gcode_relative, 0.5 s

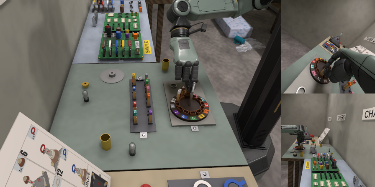R 362 333 71, -5 22 -97, -17 96 22, 0, tips 26 57 145, 27 88 150, 7 43 87, -13 42 77. Camera 454 967 572, 9 -74 -66, -99 -12 1

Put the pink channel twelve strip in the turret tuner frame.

G91 G1 X32.5 Y-0.2 Z19.4 A-1.0 B3.3 C-24.9 S0.0
